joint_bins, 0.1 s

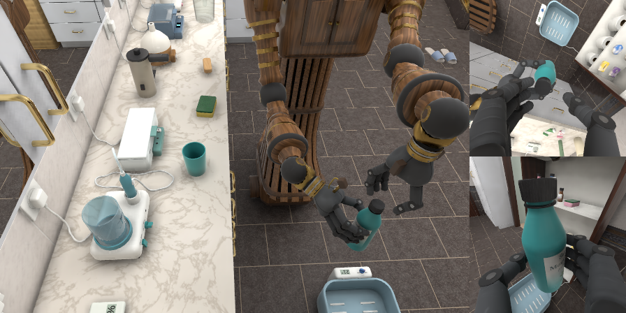R joints 25 -8 72 58 -48 13, 745 -5 936, 67 70 -23, 74 -66 14, 50, tips 0 -37 145, 23 30 146, 0 31 146, -23 31 146. L joints 70 -18 40 -1 -105 -143, 741 16 1068, 8 -12 -99, 93 36 3, 52, tips 0 34 145, 23 -31 147, 0 -36 147, -23 -31 147. Torso joints 781. Camera 1139 -358 1699, -65 2 -76, 4 100 0

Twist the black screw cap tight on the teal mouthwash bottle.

129 133 128 131 127 131 73 128 128 128 128 128 128 128 128 128 128 128 128 129 131 125 127 129 129 116 128 133 129 128 122 128 128 126 128 128 123 128 128
